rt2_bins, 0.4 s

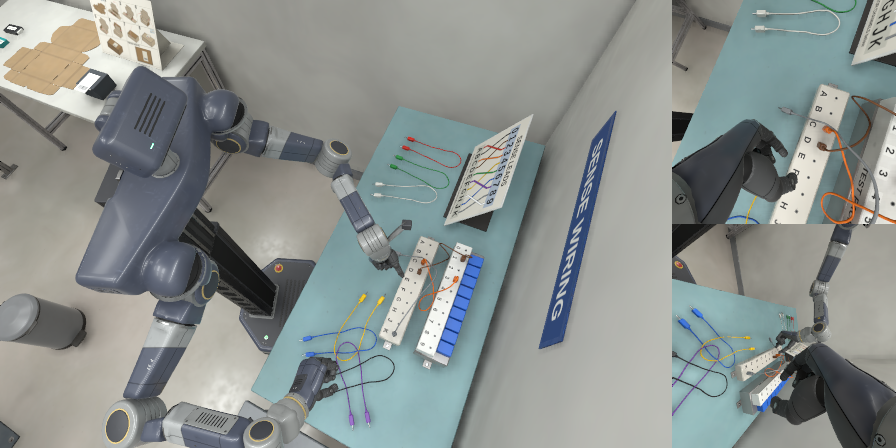R 401 -372 307, 56 10 -82, -17 99 0, 14, tips 15 26 124, 15 68 125, 6 43 74, -10 40 66, -22 39 59. L 548 -36 109, 50 -43 -75, 36 -68 64, 15, tips 15 -26 124, 15 -68 125, 6 -44 74, -10 -40 66, -22 -39 59. Base. Camera 522 -411 1222, -15 42 -89, 99 11 -12

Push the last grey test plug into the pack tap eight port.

0 128 128 128 128 128 128 217 128 128 128 128 128 128 128 128 128 128 128 128 128 128 128 131 141 124 112 144 182 218 128 128 128 128 128 128 128 128 128 128 128 128 128 128 128 128 128 128
